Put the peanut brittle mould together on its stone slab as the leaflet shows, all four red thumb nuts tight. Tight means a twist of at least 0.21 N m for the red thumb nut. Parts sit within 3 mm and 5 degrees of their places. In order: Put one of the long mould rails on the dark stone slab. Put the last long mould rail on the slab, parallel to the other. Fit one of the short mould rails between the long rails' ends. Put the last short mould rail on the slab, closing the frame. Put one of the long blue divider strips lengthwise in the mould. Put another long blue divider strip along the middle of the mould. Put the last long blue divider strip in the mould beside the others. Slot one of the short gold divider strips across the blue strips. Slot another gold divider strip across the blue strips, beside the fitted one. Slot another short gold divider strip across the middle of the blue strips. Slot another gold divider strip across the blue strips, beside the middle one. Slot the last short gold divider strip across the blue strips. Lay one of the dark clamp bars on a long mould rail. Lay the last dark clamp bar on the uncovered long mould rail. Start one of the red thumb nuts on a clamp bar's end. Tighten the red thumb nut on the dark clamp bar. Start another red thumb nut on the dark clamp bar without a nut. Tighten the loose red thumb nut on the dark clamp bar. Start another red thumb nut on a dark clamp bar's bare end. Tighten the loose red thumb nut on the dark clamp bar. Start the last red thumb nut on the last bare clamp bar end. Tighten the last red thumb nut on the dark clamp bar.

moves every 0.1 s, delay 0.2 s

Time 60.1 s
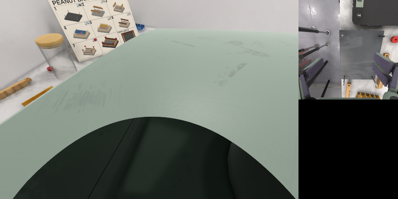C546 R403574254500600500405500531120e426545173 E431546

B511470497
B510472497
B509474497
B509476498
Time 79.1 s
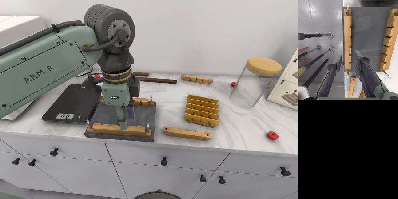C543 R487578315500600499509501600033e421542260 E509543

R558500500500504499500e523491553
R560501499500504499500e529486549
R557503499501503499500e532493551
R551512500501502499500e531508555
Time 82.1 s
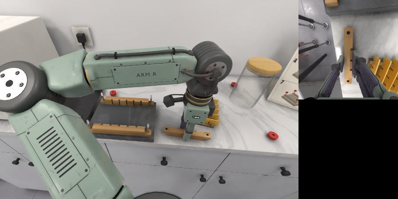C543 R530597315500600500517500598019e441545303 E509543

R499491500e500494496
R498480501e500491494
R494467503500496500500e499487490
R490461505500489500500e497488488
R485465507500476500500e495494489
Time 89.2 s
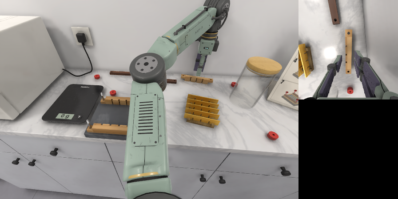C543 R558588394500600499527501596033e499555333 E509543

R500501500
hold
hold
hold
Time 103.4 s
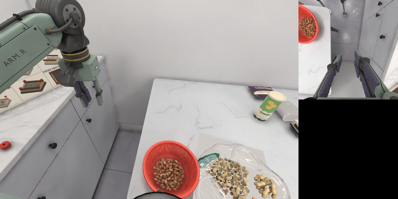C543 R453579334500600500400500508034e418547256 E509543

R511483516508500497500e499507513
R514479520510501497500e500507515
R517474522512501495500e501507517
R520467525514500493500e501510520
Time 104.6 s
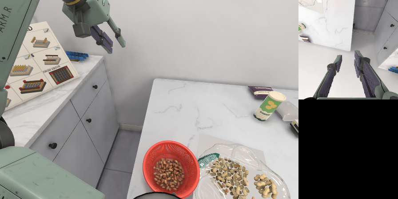C543 R475535359535578552407533514034e422560284 E509543

R498443511512499468500e518526537
R490448511509500465500e520526536
R482455513506501463500e523527535
R473449513512502467500e526518534
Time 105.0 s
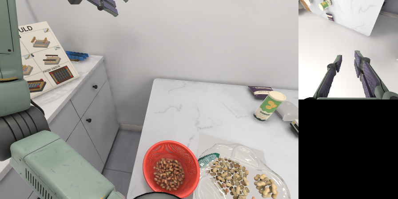C543 R476509364562545564429567522034e430569299 E509543

R465437511522501473500e528508531
R457434509527498477500e527498527
R450442510525496477500e526497523
R442453513522493477500e527495522
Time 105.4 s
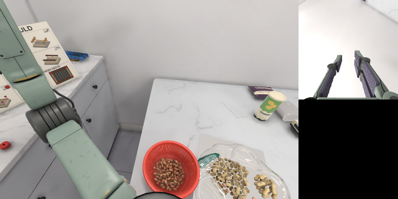C543 R464486369575500566464584541034e441572312 E509543

R438466517519492477500e526494520
R437477523516491476500e526495519
R442491530512492477500e526496517
R447504539508492478500e529495517
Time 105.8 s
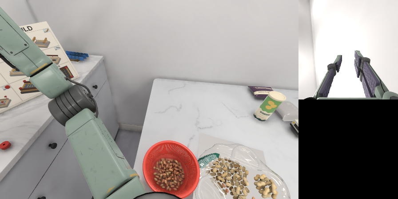C543 R439468375562457565486576563034e451569320 E509543

R453511539504493479500e526493514
R454512531499493481500e519488508
R455512525496494483500e514481503
R463512522495496485500e511479501
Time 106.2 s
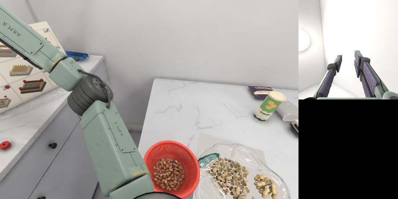C543 R417470390539435565503572570034e461564325 E509543

R475514525494498486500e512481501
R485514528493500487500e510483501
R494513529493502489500e511483499
R501511528494503491500e510483499
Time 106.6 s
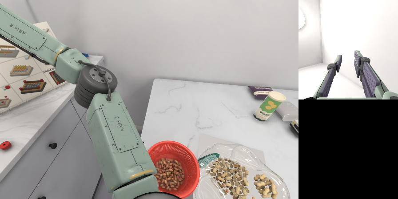C543 R404476400523433571516574565034e464556325 E509543

R508510527494503493500e509485500
R513508526495504494500e509486499
R517506524495504495500e509487499
R519503521496505497500e507488498
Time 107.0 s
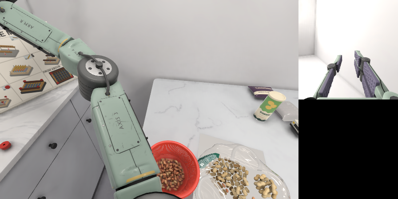C543 R406481412519437575529577557034e468550324 E509543

R521501519496505498500e507489499
R519500516497504498500e506490499
R517500513498504498500e506493498
R514499510498503499500e504494498
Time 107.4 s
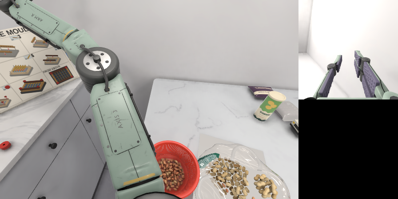C543 R414482421522440577536578551034e471546324 E509543

R512498507498502500500e503495499
R509499505499502500500e503498499
R505499503e502499499
R502500501
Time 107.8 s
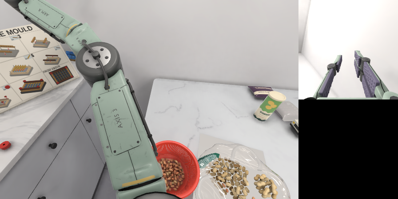C543 R420481425524441577539579548034e472544323 E509543

hold
hold
hold
hold
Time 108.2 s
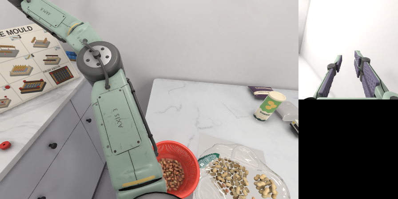C543 R421481426525441577540579547034e472544323 E509543

R499500501500500498500
R496500504499499496500
R494501507499498492500
R490502509499497488500e511503505
R488504511499496483500e517505508
R485506512499495479500e520506509
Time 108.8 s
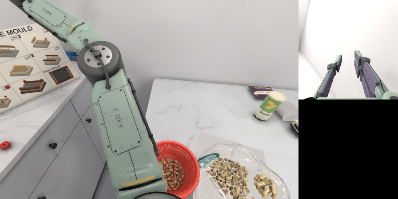C543 R419482428518440578546575547034e474544324 E509543

R483508512499494476500e523506509
R482509510500494473500e527507509
R482512507502493470500e531507510
R483516503504493466500e535508509
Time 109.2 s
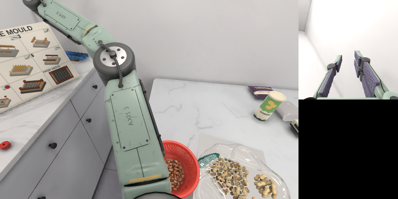C543 R412484433494440579564559550034e483546328 E509543

R485519499506493465500e536509507
R488525496507491465500e538511506
R492537497504489466500e538510505
R497553501498487470500
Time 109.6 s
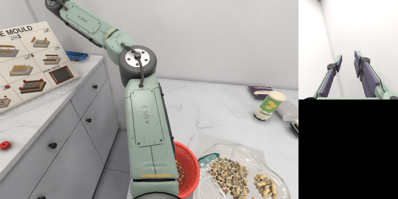C543 R405491433458447574578521559034e497550331 E509543

R501566504493485474500
R507573502490484475500
R513575498488485476500
R519574493487486478500
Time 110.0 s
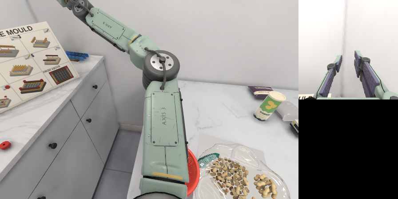C543 R404515434428473564568492573034e511555332 E509543

R523573489487486479500e526512498
R527568486487487480500e523513499
R530563484487488481500
R530555482488489484500
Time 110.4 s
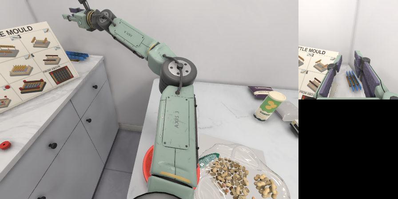C543 R412545430413509549548488587034e523560331 E509543

R529548482489490486500
R527541482490491488500
R524534484491493489500e511506497
R519525487493495492500
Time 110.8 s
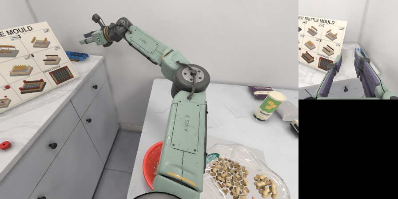C543 R425568423412535533533494594034e531562330 E509543

R513517491495496495500
R508509495497498497500
R503504498499499498500
hold
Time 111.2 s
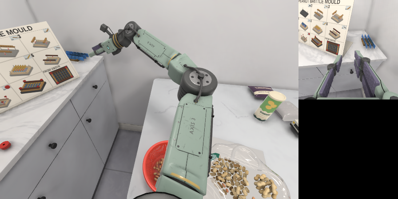C543 R432577418414546523526500597034e534564329 E509543

hold
hold
hold
hold
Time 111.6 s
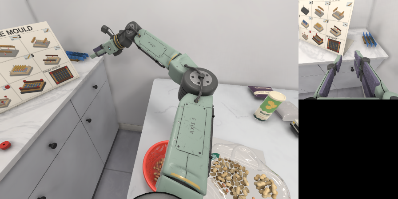C543 R432578418415547523525500597034e533564329 E509543

B501501500
B502501500
B503501500
B504501500
B505502500
B506503500
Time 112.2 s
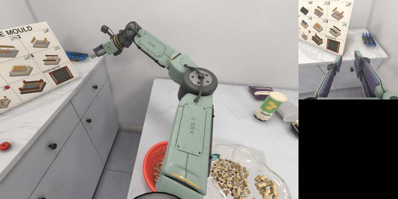C543 R432578418415547523525500597034e533564329 E509543

B506503500
B507503500
B508503499
B508503499
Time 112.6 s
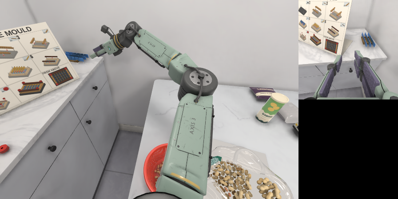C543 R432578418415547523525500597034e533564329 E509543

B508503500
B509504500
R500500500 B510504500
B510504499
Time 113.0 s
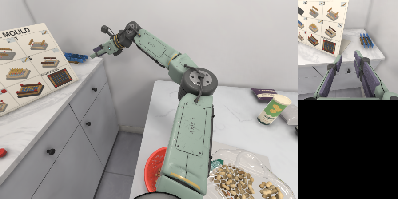C543 R432577418415547523525500597034e533564329 E509543

B510504499
B510504499
B510504500
B510504500
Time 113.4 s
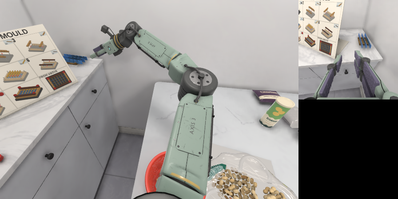C543 R433578418415547523525500597034e533564329 E509543

B510504500
B510504500
B510504500
B509504499
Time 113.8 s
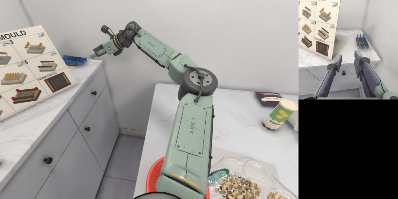C543 R433578418415547523525500597034e533564329 E509543

B509504499
B508503500
B508503500
B507503500
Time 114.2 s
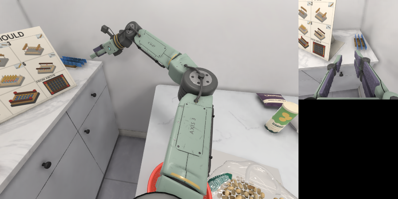C543 R433578418415547523525500597034e533564329 E509543

B506503500
B506502500
B505502500
B504502500
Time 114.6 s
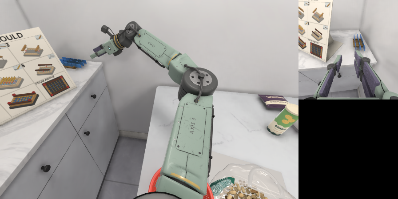C543 R433578418415547523525500597034e534564329 E509543

B503502499
B503501499
hold
hold
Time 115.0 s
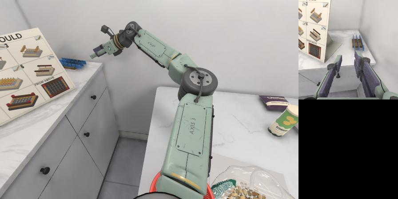C543 R433578418415547523525500597034e533564329 E509543

hold
hold
hold
hold
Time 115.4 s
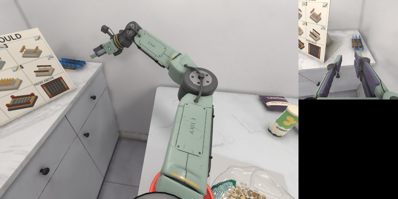C543 R433578418415547523525500597034e533564329 E509543

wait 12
R494505504500501501481
R487510508500502501500
R478517512501503502500
R471522516501504503500
R468525519501505503500
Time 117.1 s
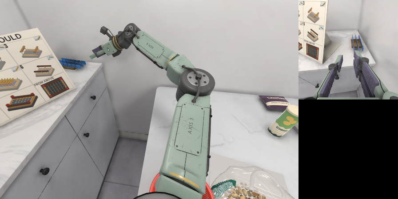C543 R429580420415546524527500596022e529566331 E509543

R467525519501505503500
R467525519501505503500
R468525519501505503500
R470523518501505503500
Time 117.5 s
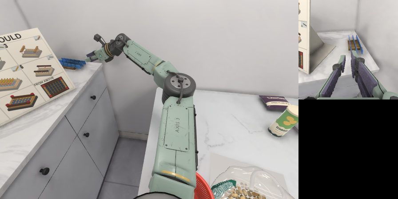C543 R415591428414542530533500594015e516574335 E509543

R474520516501505502500
R482513511501504501500
R488509507501503501500
R495504504
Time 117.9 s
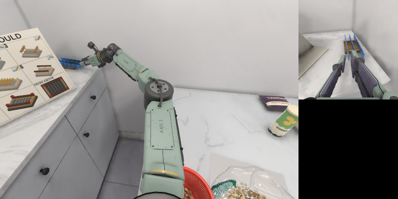C543 R404600435415539535539500592015e503579336 E509543

hold
hold
hold
R496502501
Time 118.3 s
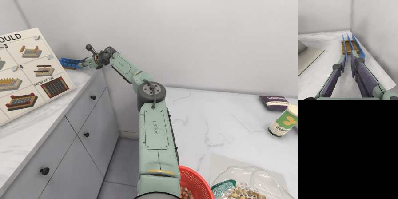C543 R401601436415538537540500592015e501580336 E509543

R491505502
R488506502
R488506503
R489505503
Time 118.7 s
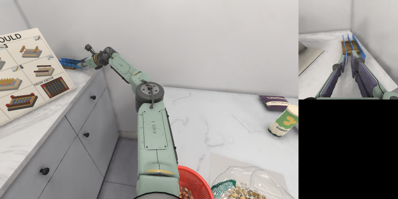C543 R399603437415538537540500592015e497581336 E509543

R491505502
R495503501
hold
R500500500
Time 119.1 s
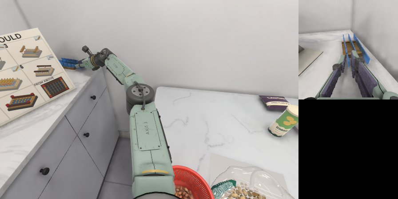C543 R395605437415538537540500592015e491582335 E509543

R500500500500500500485
hold
hold
hold
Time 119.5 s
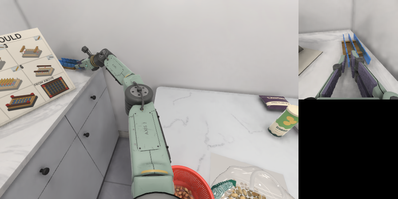C543 R395605437415538537540500592007e490582335 E509543

hold
hold
hold
hold
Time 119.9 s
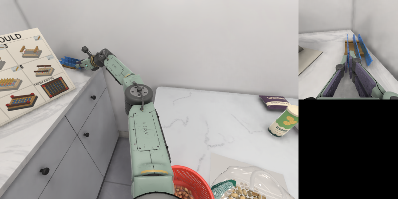C543 R395605437415538537540500592003e490582335 E509543

hold
hold
hold
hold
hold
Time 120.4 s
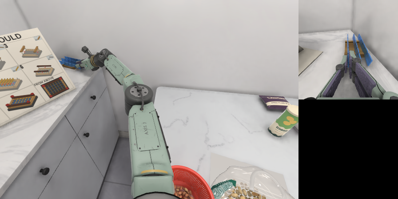C543 R395605437415538537540500592003e490582335 E509543

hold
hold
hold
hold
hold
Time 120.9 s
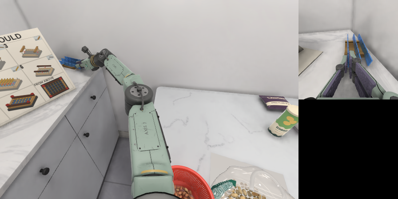C543 R395605437415538537540500592003e490582335 E509543

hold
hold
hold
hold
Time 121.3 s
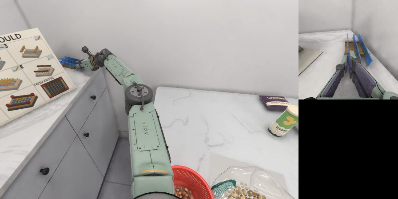C543 R395605437415538537540500592003e490582335 E509543

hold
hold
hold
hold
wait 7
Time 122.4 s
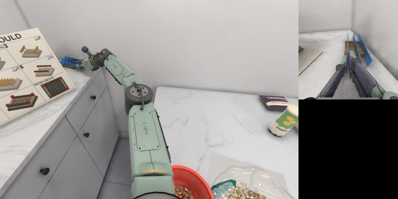C543 R395605437415538537540500592003e490582335 E509543

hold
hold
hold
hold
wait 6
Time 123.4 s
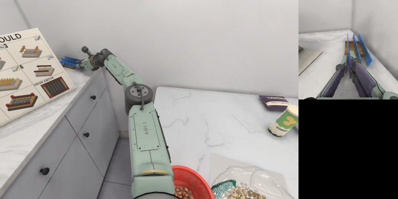C543 R395605437415538537540500592003e490582335 E509543

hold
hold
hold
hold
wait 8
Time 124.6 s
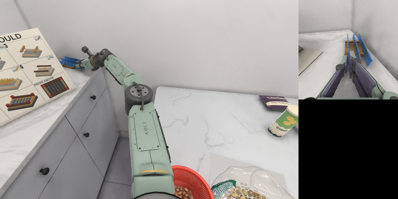C543 R395605437415538537540500592003e490582335 E509543

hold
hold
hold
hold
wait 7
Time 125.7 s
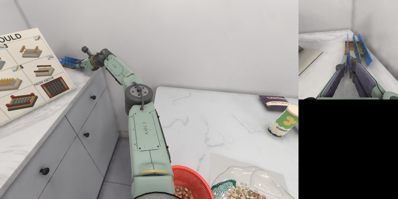C543 R395605437415538537540500592003e490582335 E509543

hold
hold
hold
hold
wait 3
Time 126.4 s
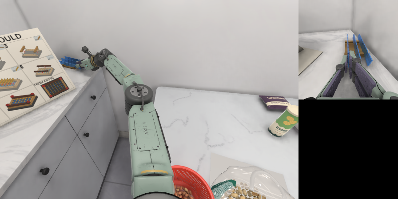C543 R395605437415538537540500592003e490582335 E509543

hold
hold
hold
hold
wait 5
